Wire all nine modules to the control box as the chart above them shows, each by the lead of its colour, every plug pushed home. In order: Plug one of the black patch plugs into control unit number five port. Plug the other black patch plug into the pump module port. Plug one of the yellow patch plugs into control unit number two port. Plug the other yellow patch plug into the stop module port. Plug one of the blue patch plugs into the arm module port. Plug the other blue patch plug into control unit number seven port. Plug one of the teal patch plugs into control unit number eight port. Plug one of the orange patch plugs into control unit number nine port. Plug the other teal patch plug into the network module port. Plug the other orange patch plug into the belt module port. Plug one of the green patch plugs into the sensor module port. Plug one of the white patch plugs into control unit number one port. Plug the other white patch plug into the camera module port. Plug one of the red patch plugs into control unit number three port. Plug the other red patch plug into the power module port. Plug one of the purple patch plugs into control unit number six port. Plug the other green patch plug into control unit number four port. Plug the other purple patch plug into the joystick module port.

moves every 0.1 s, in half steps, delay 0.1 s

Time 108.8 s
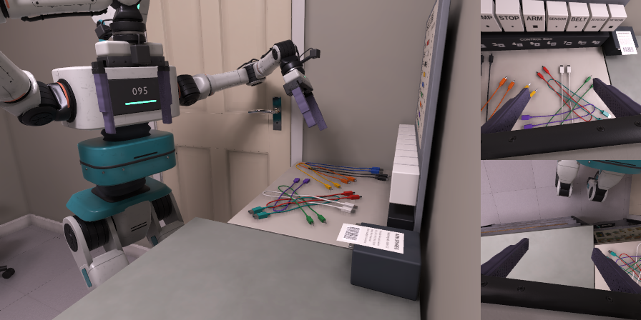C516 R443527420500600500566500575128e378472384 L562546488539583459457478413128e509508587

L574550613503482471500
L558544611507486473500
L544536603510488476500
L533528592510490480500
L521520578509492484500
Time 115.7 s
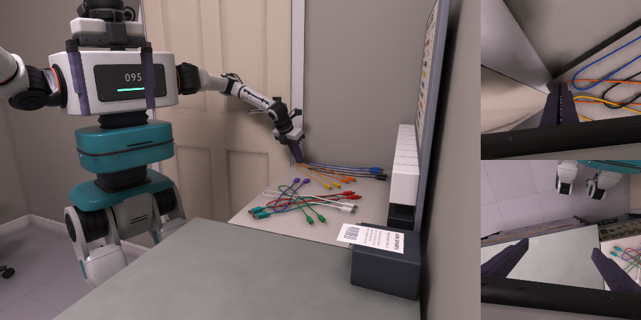C516 R434517416500600500573500568128e366462387 L560596573539587531562500421002e484513603

hold
hold
L494480493500506500500
L489458485500510500500
L487450484500510500500
L489450485500512500500e481506505
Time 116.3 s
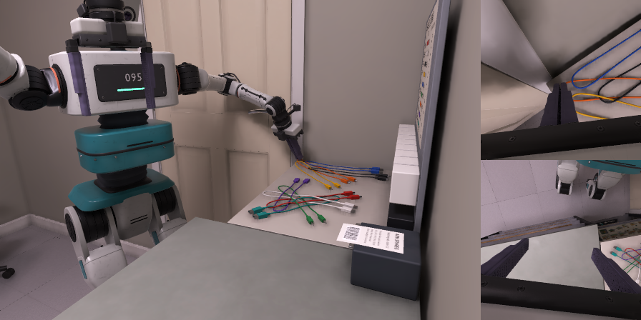C516 R434517416500600500573500568128e366462387 L558590571541587529558500418002e482512605

L492448484500516500500
L494444484500520500500
L491436485502522501500
L492428484500522500500e479504504
L494426484499522502500
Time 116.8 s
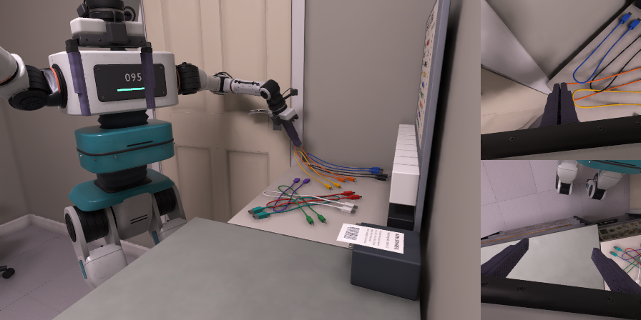C516 R434517416500600500573500568128e366462387 L556573567545587521542500409002e475512607

L494428484500522500500
L492428484500522500500
L492426482500522500500e501504498
L495426481500522500500e504506500
L495428481500522500500e512502496
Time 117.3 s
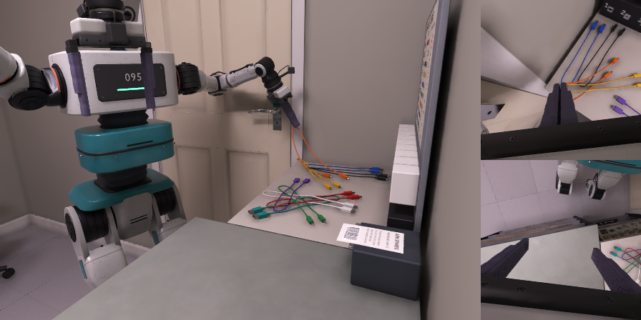C516 R434517416500600500574500568128e366462387 L554550561549587509519500402002e471513608

L496428479502522496500e515500495
L497426477501520492500e512500498
L497426475499520491500e514500497
L497426475499520491500e519498495
L497426475499518491500e521494496
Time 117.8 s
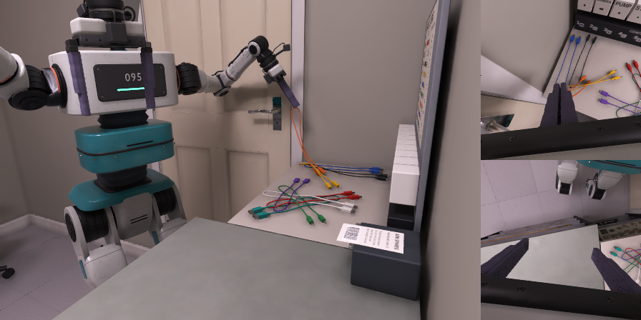C516 R434517416500600500573500568128e366462387 L552532556555584500501499400002e474513607

L497426475499518491500e519482497
L497428475499520491500e517474496
L496428472498520490500e512468496
L496426472498518490500e512464498
Re500500500 L497426475500518489500e510464498
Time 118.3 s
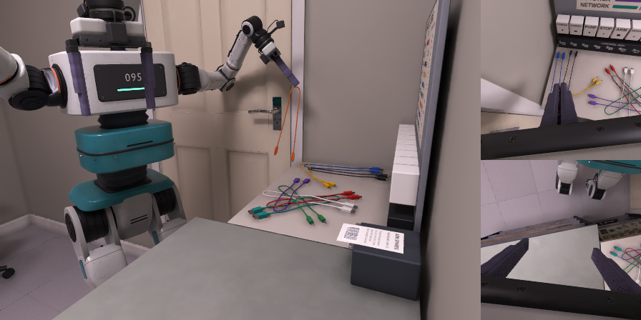C516 R434517416500600500573500568128e366462387 L551511549561578488483499402002e480507606

L497436477499518491500e509470495
L498446480499516493500e505476498
L500468489e502488501
L500490496499502497500
L500500500
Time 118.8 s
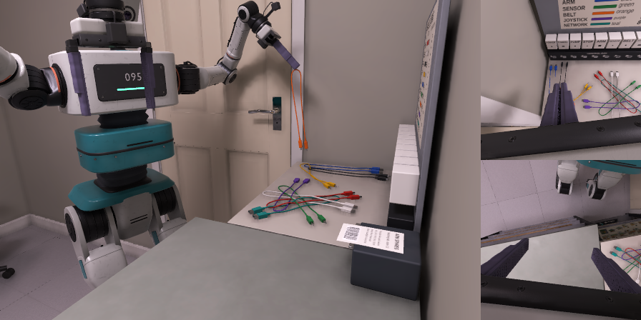C516 R434517416500600500573500568128e366462387 L550498544564575480470500404002e482500605

hold
hold
hold
hold
hold
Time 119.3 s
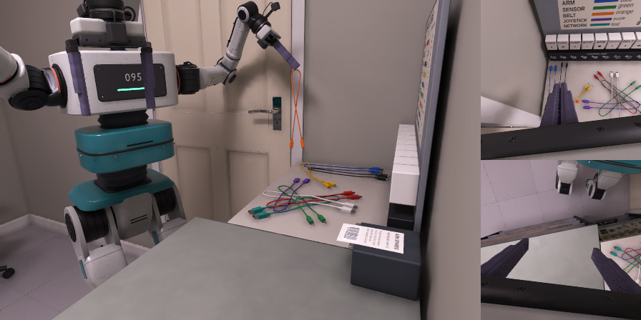C516 R434517416500600500573500568128e366462387 L550498544564574480470500404002e482500605

hold
hold
hold
hold
hold
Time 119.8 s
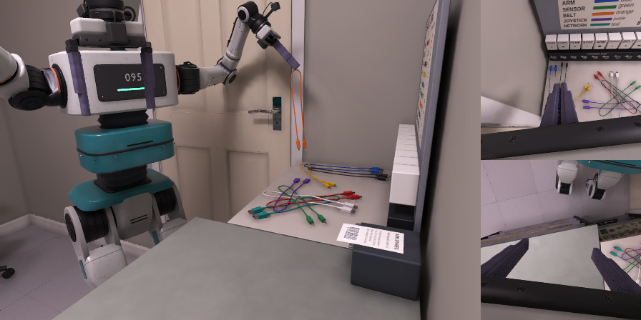C516 R434517416500600500573500568128e366462387 L550498544564574480470500404002e482500605

hold
hold
hold
hold
hold
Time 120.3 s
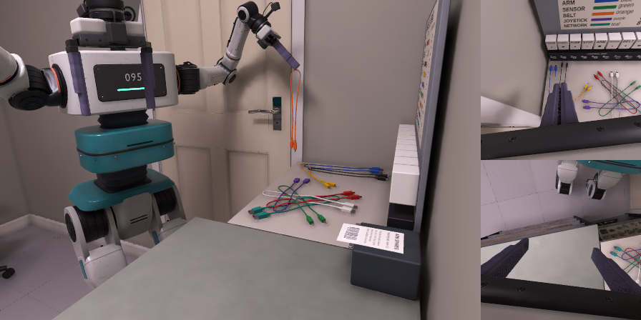C516 R434517416500600500573500568128e366462387 L550498544564574480470500404002e482500605

hold
hold
hold
hold
hold
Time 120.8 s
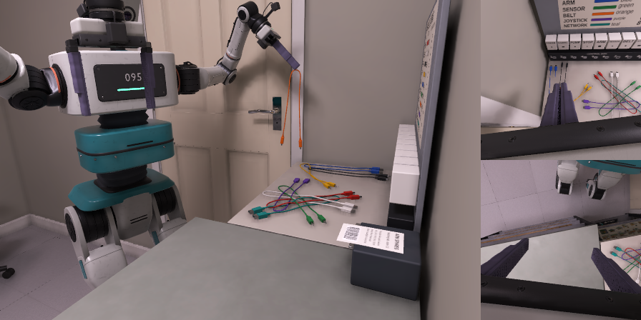C516 R434517416500600500573500568128e366462387 L550498544564574480470500404002e482500605

hold
hold
hold
hold
hold
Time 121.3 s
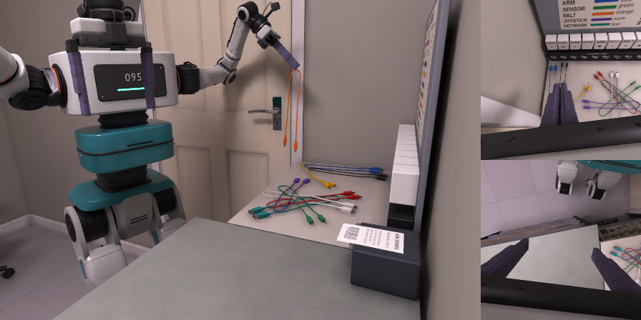C516 R434517416500600500573500568128e366462387 L550498544564574480470500404002e482500605

hold
hold
hold
hold
hold
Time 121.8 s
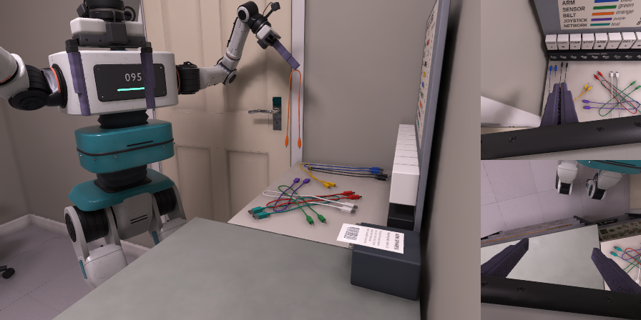C516 R434517416500600500573500568128e366462387 L550498544564574480470500404002e482500605

hold
hold
hold
hold
hold
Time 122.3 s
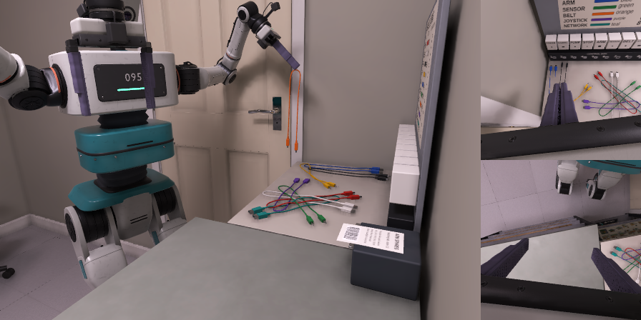C516 R434517416500600500573500568128e366462387 L550498544564574480470500404002e482500605

hold
hold
hold
hold
hold
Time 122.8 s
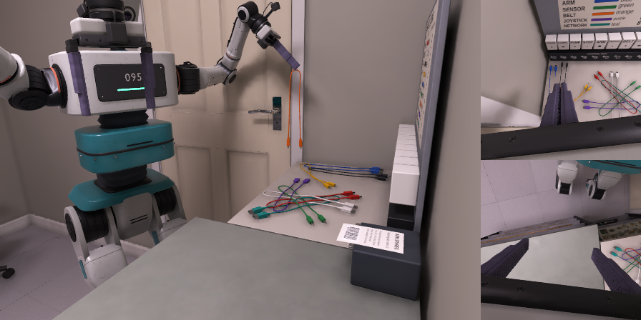C516 R434517416500600500573500568128e366462387 L550498544564574480470500404002e482500605

hold
hold
hold
hold
hold
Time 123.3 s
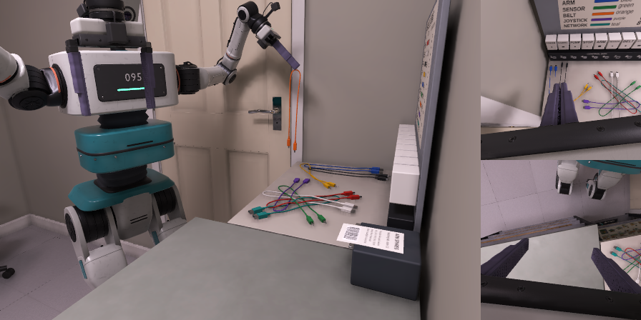C516 R434517416500600500573500568128e366462387 L550498544564574480470500404002e482500605

hold
hold
hold
L502500494
L504500486
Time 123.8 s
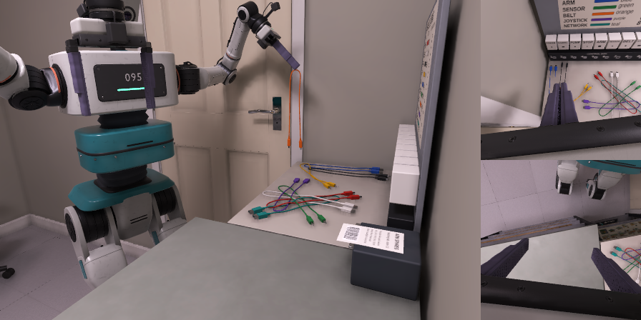C516 R434517416500600500573500568128e366462387 L550498544564574480470500404002e482500605

L506500476500502500500
L508500466500504500500
L510500456500506500500
L510500446499506502500
L512500436499506502500
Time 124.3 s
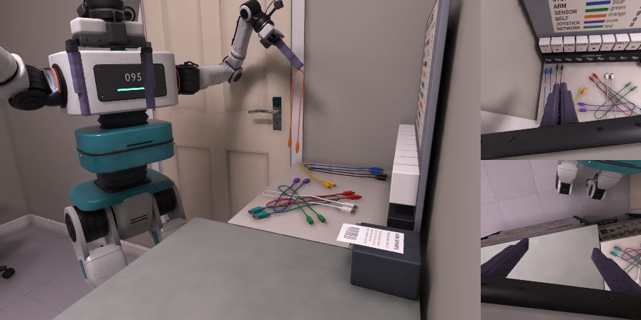C516 R434517416500600500573500568128e366462387 L552498535563575478467500405002e488498602

L516500426500508500500
L518500414502510501500
L520500404502510501500
L521502398500510500500
L522502396500512500500e574518396
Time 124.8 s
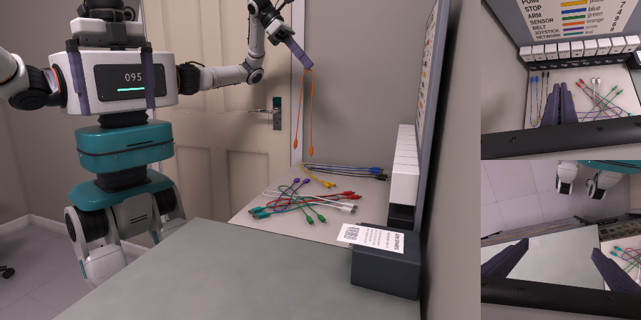C516 R434517416500600500573500568128e366462387 L557498512559576474460500409002e510500584

Re500498500 L520502396500512500500e555502410
L519504393500512500500e536488424
L518506395500512500500e529486425
L518510395499512502500e523486434
L515512396501512503500e520488432
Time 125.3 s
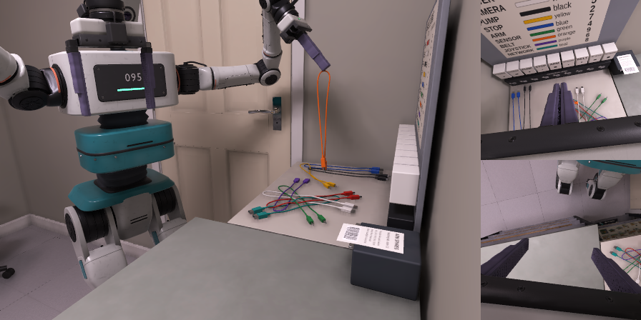C516 R434518416500600500574500568128e366462387 L562500482555577468450500414002e524501559

L515514396501514503500e517492429
L515516396500514500500e513498421
L514516395501512503500e508494423
L511518401501512503500e504494428
L512516405499512502500
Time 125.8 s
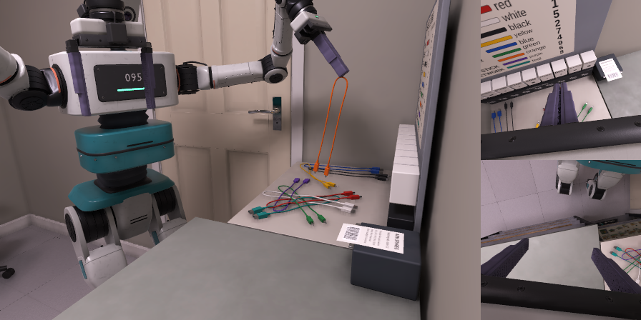C516 R434517416500600500574500568128e366462387 L566504453548580464440500420002e528498537

L511518416499512502500
L511516427501510503500
L509512437500508500500
L507510447500506500500
L504510458500506500500
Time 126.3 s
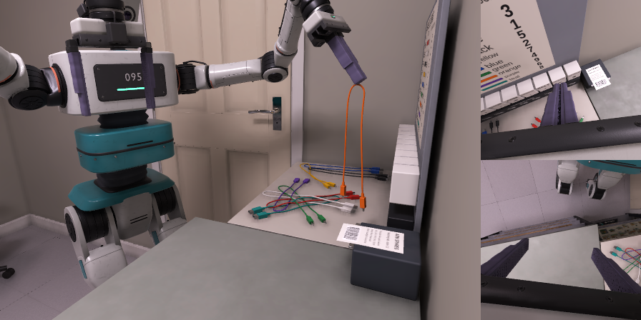C516 R434517416500600500573500568128e366461387 L568508432543581461433500426002e527496520

L505506467499504502500
L505504478499502502500
L502502486500502500500
hold
hold
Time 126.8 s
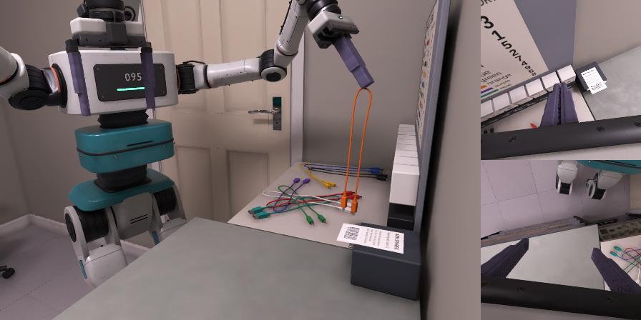C516 R434517416500600500573500568128e366461387 L569509425541582460430500428002e525496513

hold
hold
hold
hold
hold
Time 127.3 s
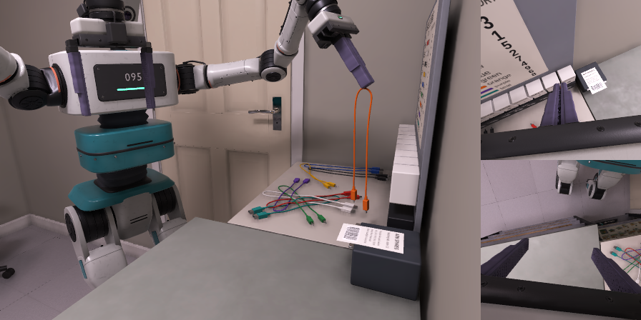C516 R434517416500600500573500568128e366462387 L569509425541582460430500428002e526496513

hold
L500514500
L500530500
L500534500
L498528499
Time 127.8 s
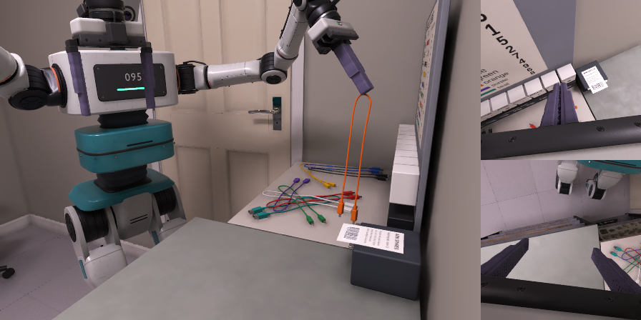C516 R434517416500600500573500568128e366462387 L569514425541582460430500428002e526498514

L498520499
L498512499
L496510500
L496512500
L498512499
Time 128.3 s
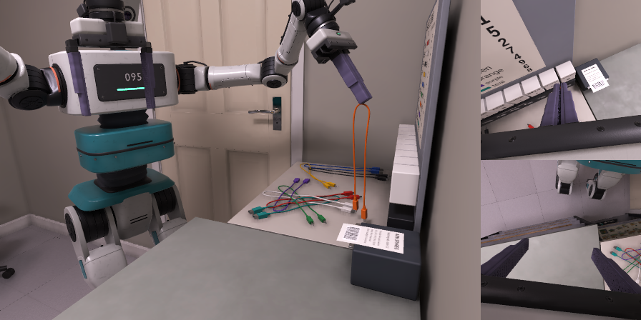C516 R434517416500600500573500568128e366462387 L568518425541582460430500428002e527501515

L498510499
L496510498
L494510500
L487516499
L479522498
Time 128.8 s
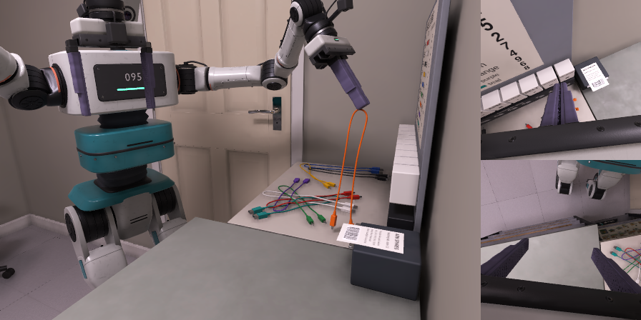C516 R434517416500600500573500568128e366462387 L567521425541582460430500428002e527503516

L469528496
L463532495498500499500
L459536494e502518512
L458536496e501516509
L460536496500500500500e500520506
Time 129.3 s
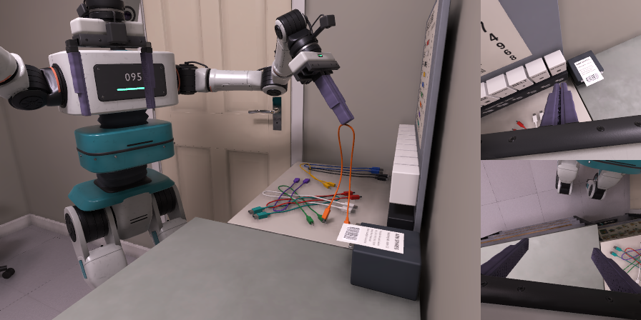C516 R434517416500600500573500568128e366462387 L557530424542581459431500428002e527508519

L458540496e500520506
L451550493498500499500
L443560491
L438562492498502499500
L437562491
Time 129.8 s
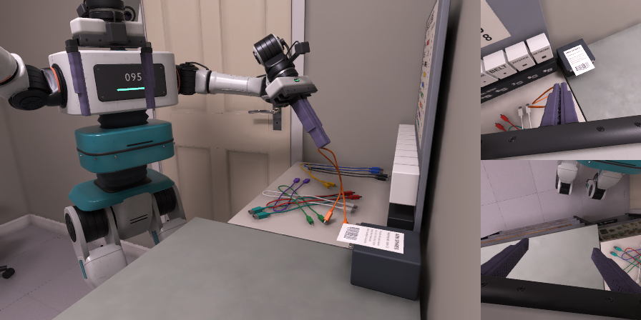C516 R434517416500600500574500568128e366462387 L544543422543580458431500428002e527515520

L438564492
L438564492499500497500
L438564492
L438564492
L440564492498500499500e486530481
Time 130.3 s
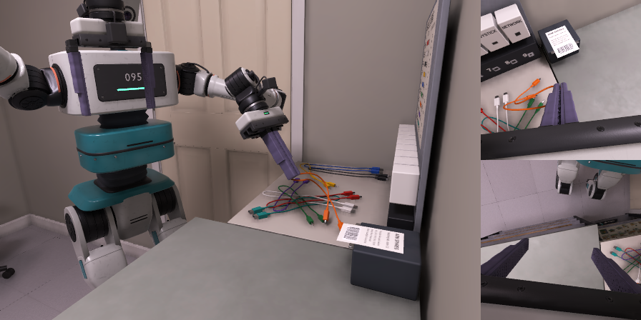C516 R434517416500600500573500568128e366462387 L526561420544579457430500428002e524525517

L438564492
L438564492498500499500
L438564492499500497500
L438562492
L440560492498500499500
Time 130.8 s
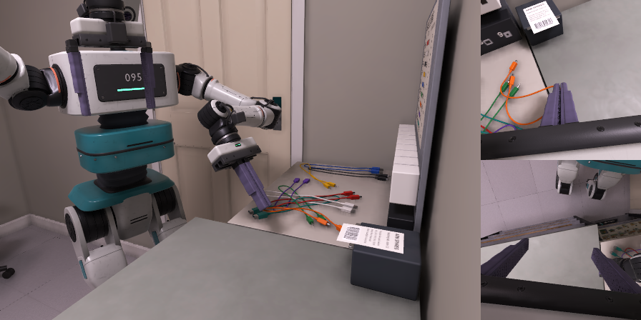C516 R434517416500600500573500568128e366462387 L509579418546577456431500428002e519535511

L451550493
L463540495e484518487
L473532497500502500500
L479528498
L487516499
